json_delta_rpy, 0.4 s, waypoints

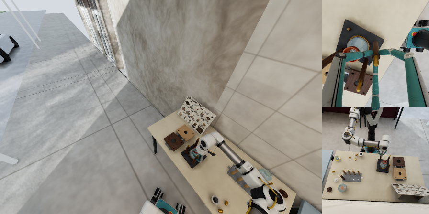R 507 -61 185, 0 0 -100, -86 51 0, 17, tips 0 -13 199, 13 8 199, -14 8 199. Base. Camera 60 34 1150, 60 35 -71, 50 -87 0

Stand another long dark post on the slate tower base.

{"arm": {"position": {"x": 0.2, "y": -0.6, "z": -12.4}, "grip": 0.01, "thumb": {"thumb_x": 0.0, "thumb_y": 6.7, "thumb_z": -2.1}, "index": {"index_x": -10.9, "index_y": -5.1, "index_z": -4.0}, "middle": {"middle_x": 10.8, "middle_y": -5.7, "middle_z": -3.9}}, "base": {"forward": 0.0, "left": 0.2, "turn_left": 0.0}}
